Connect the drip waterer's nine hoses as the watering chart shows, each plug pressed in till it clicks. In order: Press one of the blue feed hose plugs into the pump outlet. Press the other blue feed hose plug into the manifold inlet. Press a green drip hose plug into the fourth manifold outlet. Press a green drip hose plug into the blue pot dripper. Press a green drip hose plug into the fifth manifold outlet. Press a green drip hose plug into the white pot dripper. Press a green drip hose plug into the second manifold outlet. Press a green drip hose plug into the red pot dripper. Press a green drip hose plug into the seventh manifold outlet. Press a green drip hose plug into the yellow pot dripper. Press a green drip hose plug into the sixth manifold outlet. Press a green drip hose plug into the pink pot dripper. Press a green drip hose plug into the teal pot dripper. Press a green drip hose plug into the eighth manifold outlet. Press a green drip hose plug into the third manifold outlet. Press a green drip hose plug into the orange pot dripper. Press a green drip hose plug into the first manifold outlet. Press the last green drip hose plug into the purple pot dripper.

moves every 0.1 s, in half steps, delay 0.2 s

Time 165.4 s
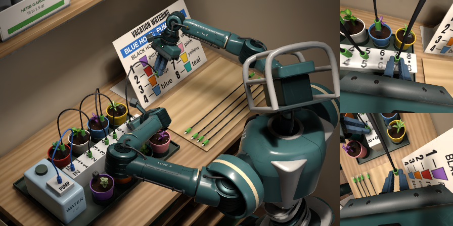C543 R490822645470592474435500576013e575785631 L466843599449567554573500568014e467783503

L500498498500500500510
L500498498500500500508
hold
hold
hold
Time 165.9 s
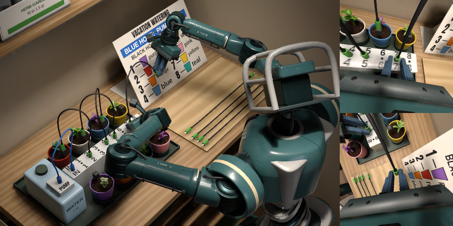C543 R490822645470592474435500576013e575785631 L466843599449567554573500568022e467783503

L500498500
R496500498 L502494496
R491500493498502504500 L509482489
R483498486495502506500 L516470482
R472496479493504507500 L525458470498500500500e498470478
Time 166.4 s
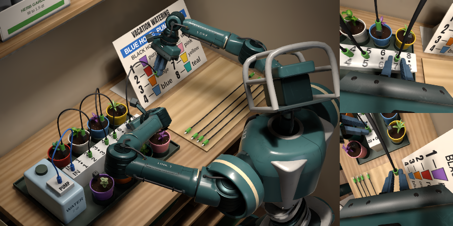C543 R488822644469591474435500576013e575786631 L467840597449567554573500568022e467782502

R457496469491506511500 L533450457496500498500e499462470
R442494456488506517500 L541448440496500496500e500462460
R431494448486506521500 L544450428494498495500
R422494443483506524500 L542450424492498495500
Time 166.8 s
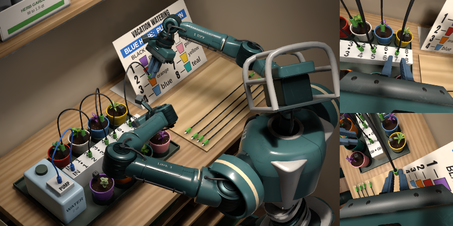C543 R480821637461586469438500578013e571787628 L474831588451569553573500568022e467775495

R418494441483506524500 L536454423493500493500
R425500446486506523500 L521462434495500493500
R435506453488506519500 L506472446494498495500e505482450
R451518469491504513500 L496482463
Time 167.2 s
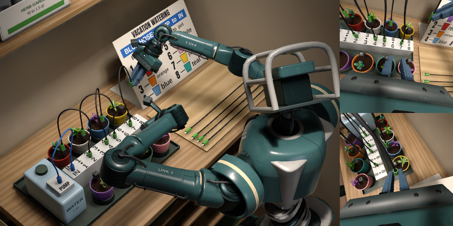C543 R463820625446574461442500581013e563791622 L482821572453573550573499569022e467769483

R468526479495502508500 L490490477
R481524488498502504500 L489494487
R491518493 L495496493
R496510498 L498498498
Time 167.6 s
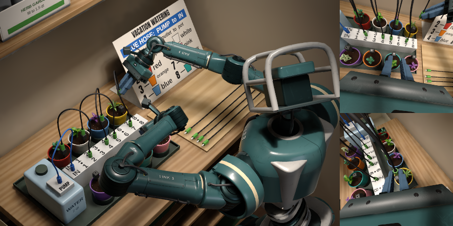C543 R455825619440568459443500582013e559794617 L480818566453574549572500569022e468768476

R498504500 L498500498
hold
R500500500
hold
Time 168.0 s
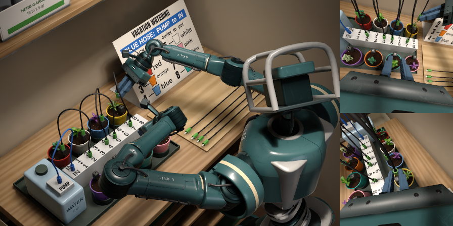C543 R454826619440568459444500583013e558795616 L480818566453574548572500569022e468768475

hold
hold
hold
L500500502
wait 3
R509516495
R517530492
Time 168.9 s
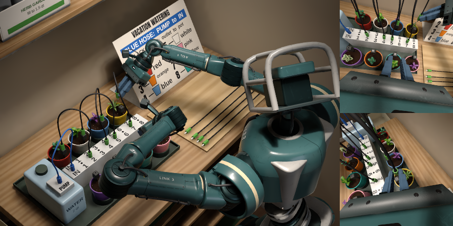C543 R454826619440568459444500583013e558795616 L480818566453574548572500569022e468768475

R515532496
R506522499
R500518498
R500516500
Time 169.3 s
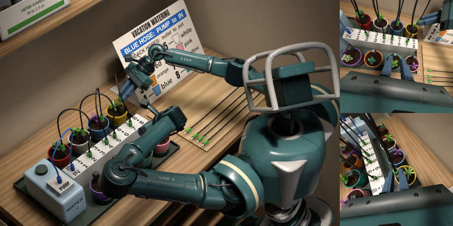C543 R457832618440568459444500583013e563800620 L480818566453574548572500569022e468768475

R500516500
R500518500
R502520500
R502526500
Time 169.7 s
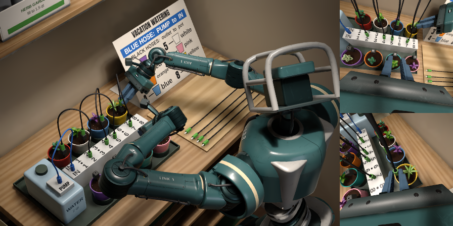C543 R457835618439568459444500583013e563801620 L480818566453574548572500569022e468768475

R502530502
R504536500
R504534500502500496500
R502526502
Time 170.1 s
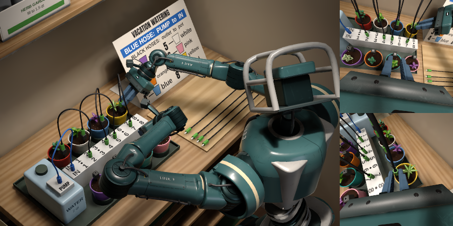C543 R457837618438567458444500583013e564803621 L480817566453574549572500569022e468768475

R500516502
R498504500
hold
R500502498
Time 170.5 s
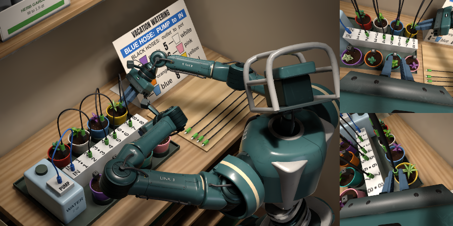C543 R457837618438567458444499583013e563803621 L480818566453574548572500569022e468768475

hold
hold
R500502500500500498510
R500502500500500498508
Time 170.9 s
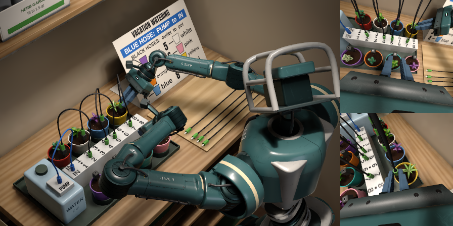C543 R457837618439568459444499583013e563803621 L480818566453574548572500569022e468768475

hold
hold
hold
R500498502 L502500500
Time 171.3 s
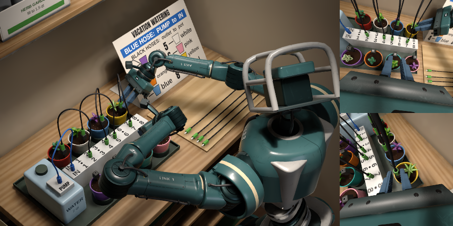C543 R457838618440568459444500583021e563802620 L480818566453574548572500569022e468768475

R504494502 L502502502498502498500
R511486507 L505504507496506496500
R523478514 L511506511494508495500
R538472524502498496500 L518508518491514493500
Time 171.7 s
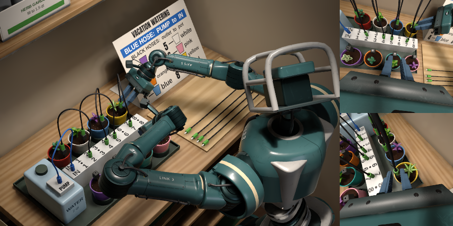C543 R458836618440568459444500583021e564802622 L480818567456575548573500568022e468768475

R553474534505496490500 L522510522487518489500
R566484543509496487500 L524512523483522488500
R575496548512494483500 L526514523481524488500
R579506551514494479500 L526514523481524488500e503492532
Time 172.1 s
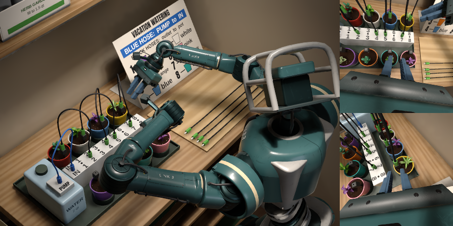C543 R471831627446575462442499581021e573799629 L485821572469584545583500556022e468768480

R577514548514492477500 L526514521481524488500
R574516544514492477500 L524512519481526490500
R568516541516492478500 L522512518479526490500
R564516539516492478500 L520510516479524492500
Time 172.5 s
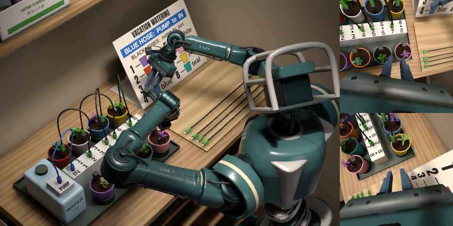C543 R486833637459585468438500578021e581796635 L490823576483591537591500541022e468767488

R561514535516490480500 L519508514481524492500
R551512530514490481500 L515508512483520494500
R538510520512492485500 L509506509486514497500
R521506512507496493500 L506502505492508499500
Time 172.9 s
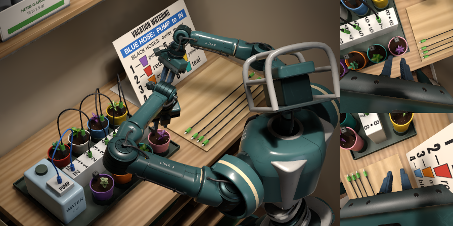C543 R499836644474594476433500574021e586793638 L494825579494597525597500525022e469768496

L502500500
hold
hold
R500500500 B500500499
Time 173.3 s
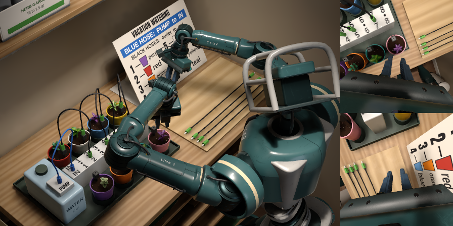C543 R501837646477595479431500573021e587793638 L495826580495598521598500521022e469768499

B499498489
B499495472
B498492456
B497490446
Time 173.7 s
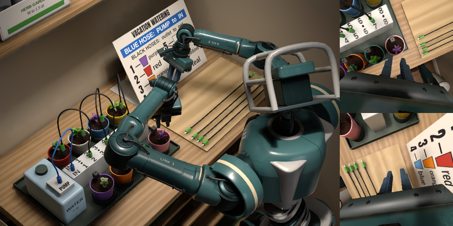C543 R507837649477595480434500575021e592793638 L498826583496598522598500518022e469768504

B496489443
B497491448
B498493461
B499496480
